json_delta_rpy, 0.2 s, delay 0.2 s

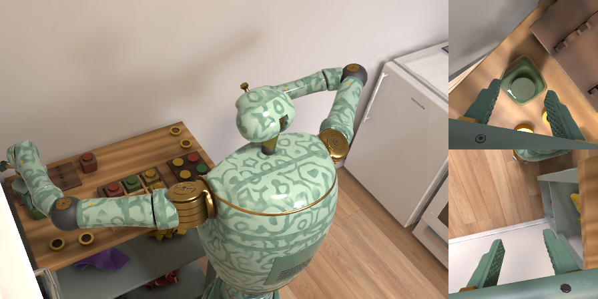R 363 -237 993, 1 1 -100, 0 100 1, 53. L 495 558 944, 1 0 -100, 58 -82 1, 59. Base. Camera -609 646 2238, 56 -42 -71, -51 -85 10

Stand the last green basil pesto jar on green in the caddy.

{"left": {"position": {"x": 0.0, "y": -0.4, "z": -1.5}}}
